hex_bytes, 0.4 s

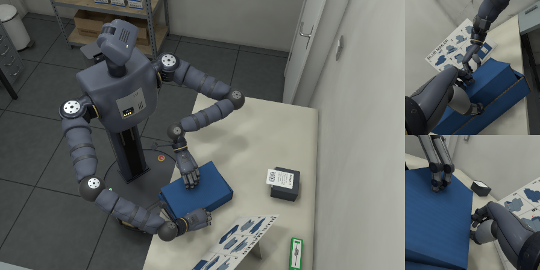R 1 1380 579, 17 93 33, 87 -29 39, 12, tips 16 34 124, 21 61 126, 4 60 126, -12 61 122, -27 63 109. L -57 1322 711, 11 96 -27, -36 29 88, 56, tips 16 -11 125, 22 -81 125, 4 -82 125, -13 -77 122, -27 -79 109. Base. Camera 1437, 1 81 59, 100 -1 0

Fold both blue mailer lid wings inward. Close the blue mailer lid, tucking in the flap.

800800800800800800E038008008008008008008008008008008008008008008007DF8A88D35048047F88277FE8188067FB80D80080480E8018008177F4800824800800800800
